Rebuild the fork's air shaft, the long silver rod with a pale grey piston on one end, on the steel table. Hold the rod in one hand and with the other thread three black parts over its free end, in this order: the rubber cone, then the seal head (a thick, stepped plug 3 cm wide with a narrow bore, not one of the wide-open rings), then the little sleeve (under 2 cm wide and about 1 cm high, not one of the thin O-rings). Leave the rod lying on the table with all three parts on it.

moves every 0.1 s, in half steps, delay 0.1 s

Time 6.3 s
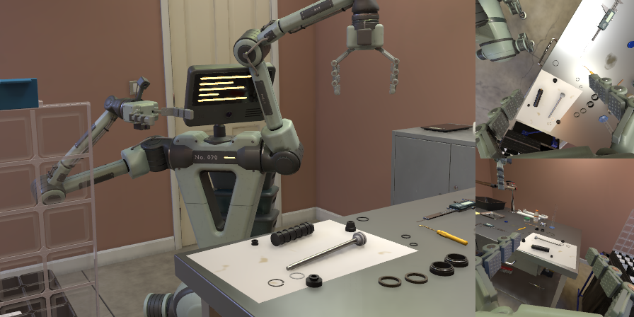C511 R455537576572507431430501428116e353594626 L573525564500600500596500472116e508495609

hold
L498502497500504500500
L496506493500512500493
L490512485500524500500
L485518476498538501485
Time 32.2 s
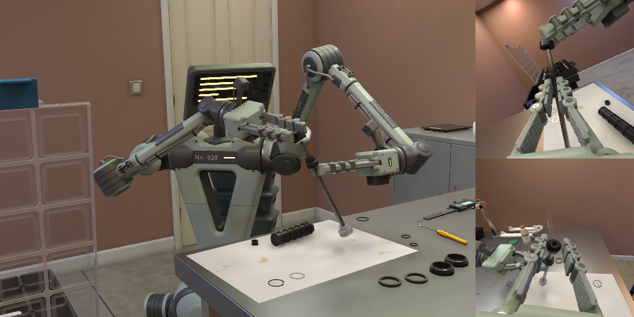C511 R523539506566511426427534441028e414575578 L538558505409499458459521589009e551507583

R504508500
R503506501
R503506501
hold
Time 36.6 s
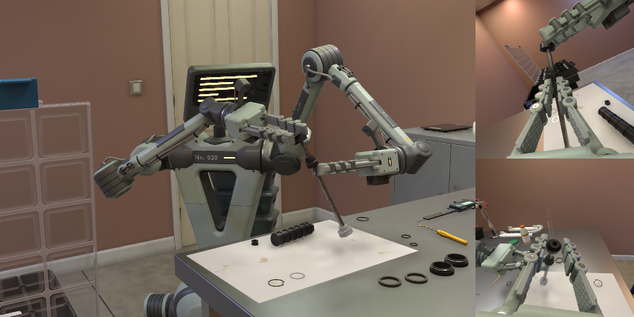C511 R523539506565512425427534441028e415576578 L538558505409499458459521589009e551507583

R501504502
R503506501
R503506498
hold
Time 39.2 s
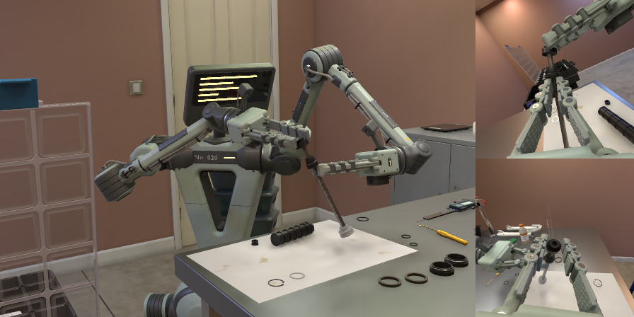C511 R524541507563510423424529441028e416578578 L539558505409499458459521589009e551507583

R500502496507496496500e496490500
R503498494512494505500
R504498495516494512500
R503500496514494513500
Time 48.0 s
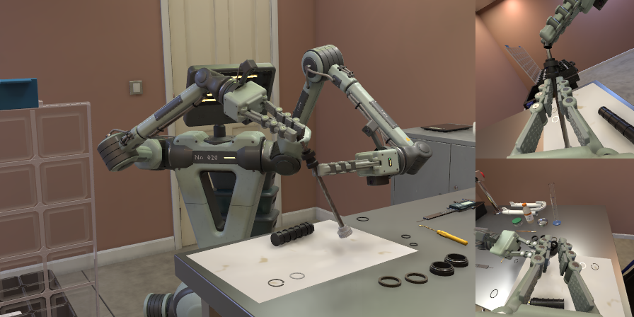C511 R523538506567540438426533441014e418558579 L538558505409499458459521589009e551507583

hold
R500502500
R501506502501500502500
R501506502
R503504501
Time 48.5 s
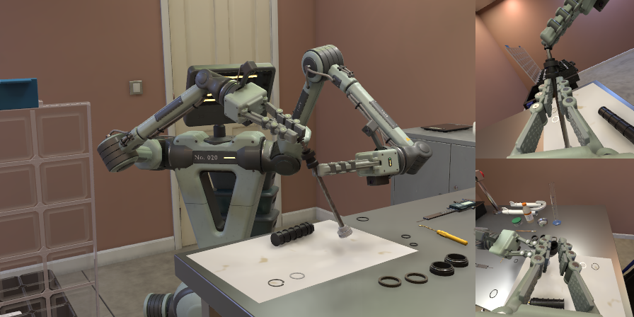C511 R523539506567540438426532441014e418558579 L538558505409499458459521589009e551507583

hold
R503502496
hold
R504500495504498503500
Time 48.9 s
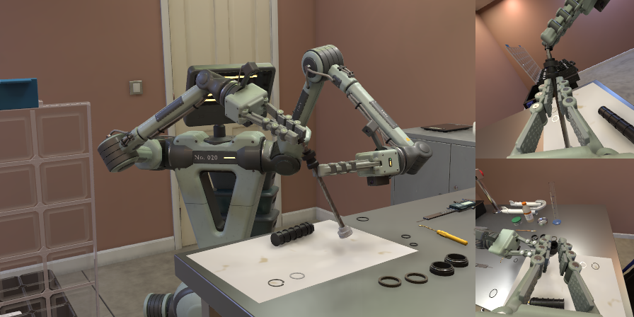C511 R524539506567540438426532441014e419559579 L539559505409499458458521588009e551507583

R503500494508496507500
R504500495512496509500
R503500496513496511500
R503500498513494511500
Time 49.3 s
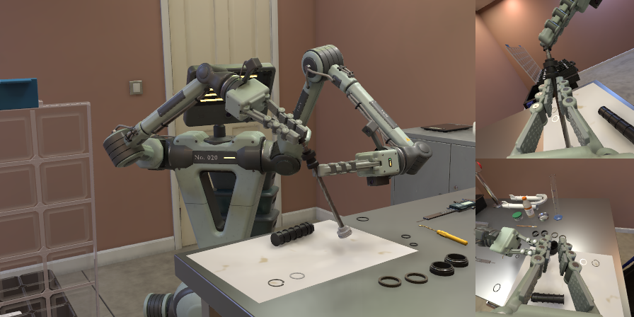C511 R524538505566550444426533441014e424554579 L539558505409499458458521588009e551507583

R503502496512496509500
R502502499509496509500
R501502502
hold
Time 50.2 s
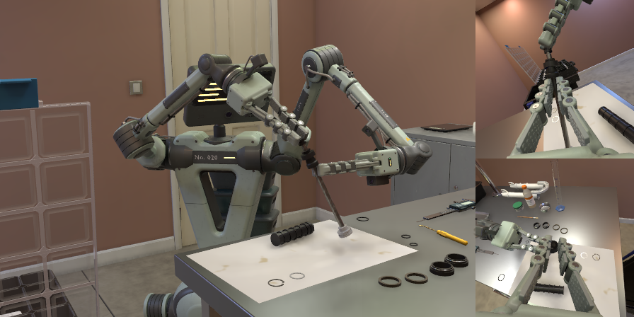C511 R524539505565557450426532441014e429551580 L538558505409499458459521589009e551507583

R503506501
hold
R500502500
hold
hold
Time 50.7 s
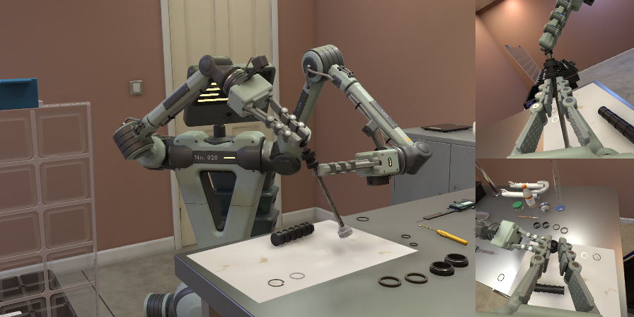C511 R525540505565557450426532441014e429551580 L538558505409499458459521589009e551507583

R500500500500500500513
hold
hold
R500500500
hold
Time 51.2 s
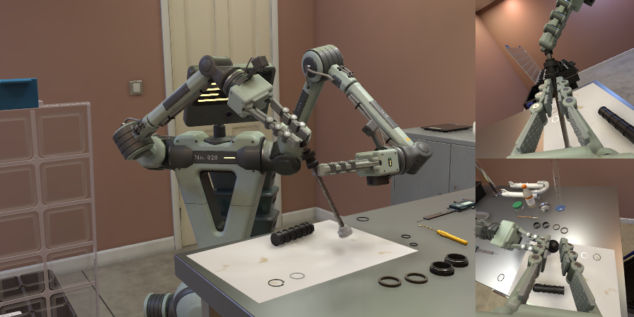C511 R525540505565557450426532441027e429551580 L538558505409499458459521589009e551507583

hold
R497500504
R492502514
R479506528
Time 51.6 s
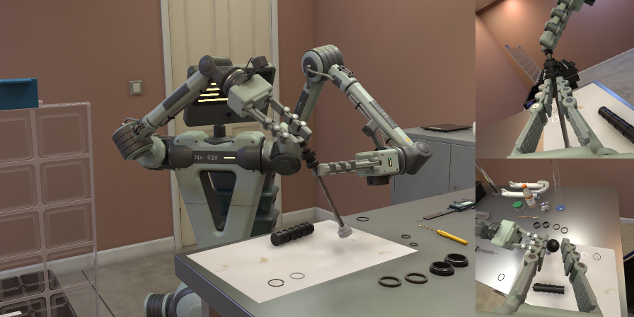C511 R524540506565557450426532441027e427552580 L539558505409499458459521589009e551507583

R466510546 L499502498501500497500
R456514561 L498506497505498493500
R450520571 L495510496509496488500
R453520572 L493514492514494483500
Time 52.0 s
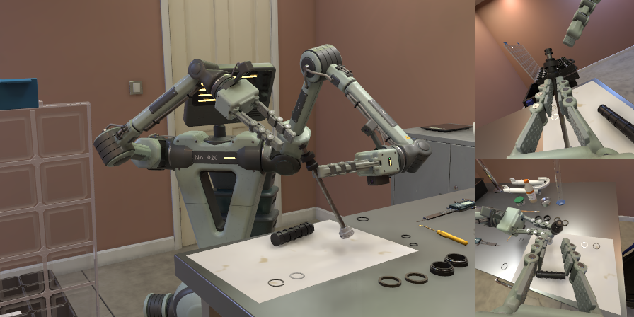C511 R515543519565556449426532441027e411556581 L538560505410505457459520589009e548506583

R458520564 L494518490518492479500
R470516549 L495522487520490475500
R483510528 L492524486522490474500
R492504511 L492524486522492474500
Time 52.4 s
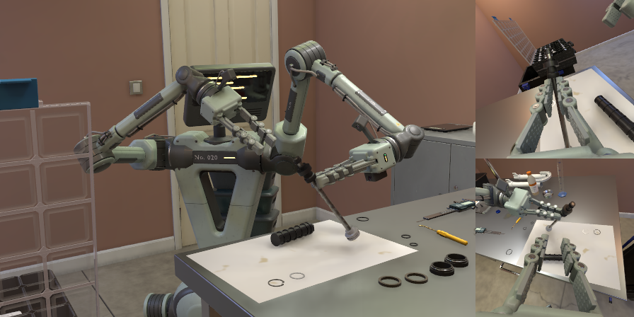C511 R508547530565556449426532441027e401560583 L537564502416528454456514589009e537504583

L495522487522492474500
L493522488521490472500
L493522488521490472500
L491522489522492474500
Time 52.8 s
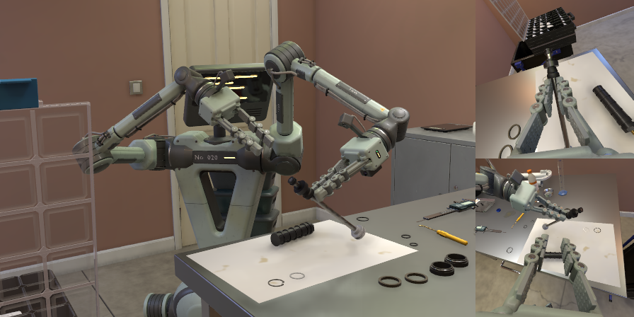C511 R508547530565557450426532441027e401560583 L535569499428552455452508587009e524505582

L493522488520492475500
L493522488520492475500
L494522490522490474500
L494522490522490474500
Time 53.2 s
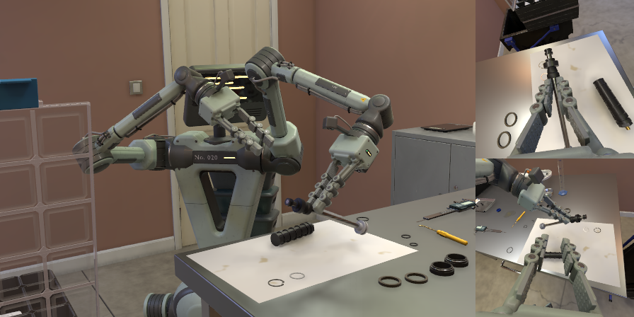C511 R508547530565557450426532441027e401560583 L534574497443572462447504585009e512509580

L493522488521492472500
L494524490520492475500
L494526490519492476500
L497532490516494480500
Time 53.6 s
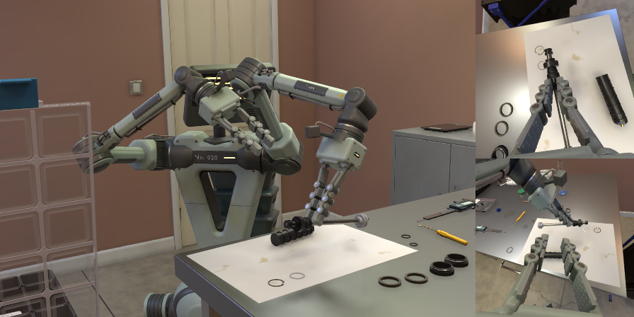C511 R508547530565557450426532441027e401560583 L532580494461588471442501582009e503516577

L497540495513494486500
L499544498507496492500
L500542500
L500536500
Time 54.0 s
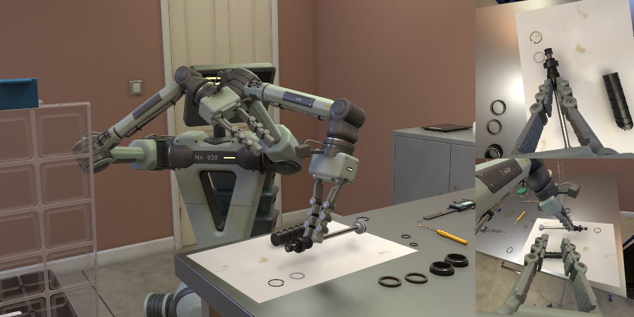C511 R508547530565557450426532441027e401560583 L532589493469592476440500580009e499521574

L500526500
L500516500
L500508500
hold
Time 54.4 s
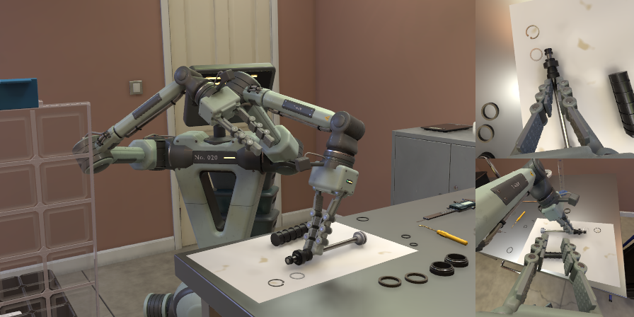C511 R508547530565557450426532441027e401560583 L532593493469592476440501580009e499522573

L500500500
hold
hold
L500500500500500500517
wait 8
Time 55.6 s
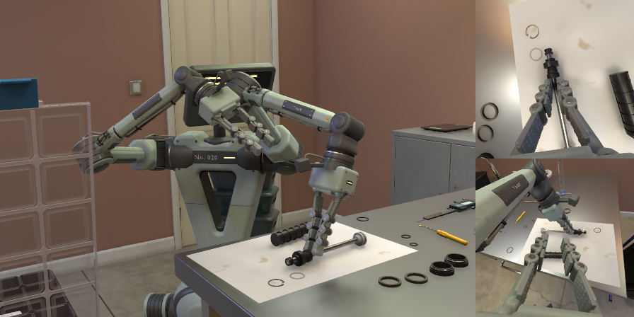C511 R508547530565557450426532441027e401560583 L532594493469592476440501580016e499522573

hold
L500494500500500500503
L500486500
L501472502500500500505
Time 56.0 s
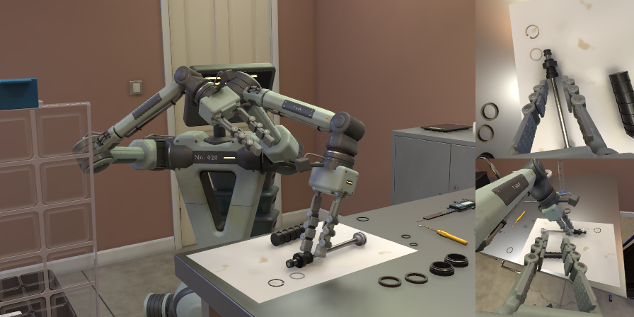C511 R508547530565557450426532441027e401560583 L532593493469592476440501580029e499522573

L501454502
L507440505
L518434513e520472516
L527432519e524468519
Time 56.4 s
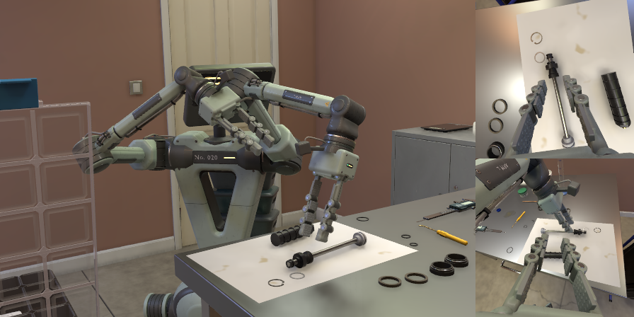C511 R508547530565557450426532441027e401560583 L533582494469592476440501580034e501518576

L529430523
L525442520501500502503
L518460513
L510480506
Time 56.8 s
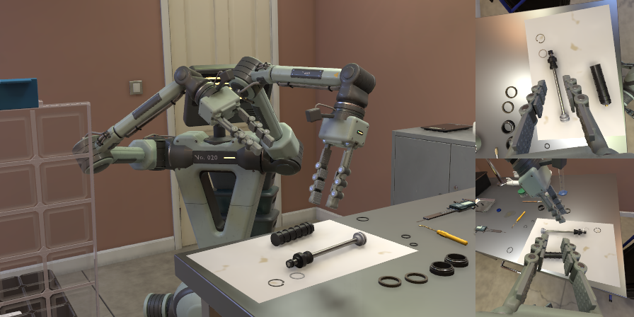C511 R508547530565557450426532441027e401560583 L539568499468592476440500580034e505512579

R500500500 L504492503
hold
hold
hold
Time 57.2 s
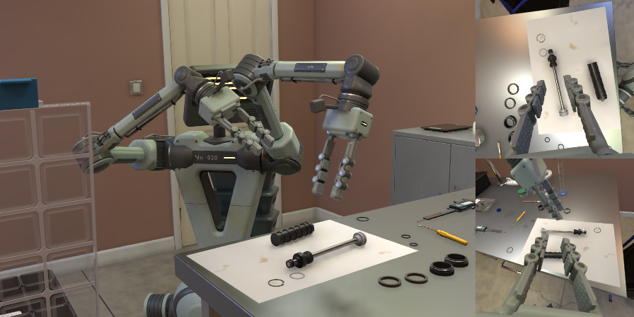C511 R508547530565557450426532441027e401560583 L540566499468592476440500580037e506512580

hold
hold
hold
hold
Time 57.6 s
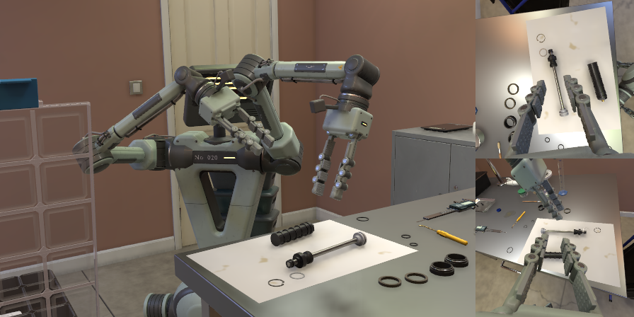C511 R508547530565557450426532441027e401560583 L540566499468592476440500580037e506512580

hold
hold
hold
hold
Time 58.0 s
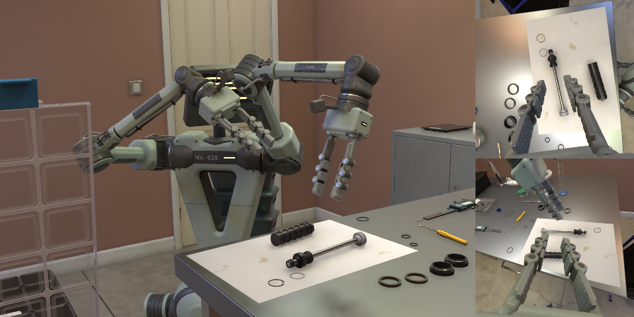C511 R508547530565557450426532441027e401560583 L540566499468592476440500580037e506512580

done
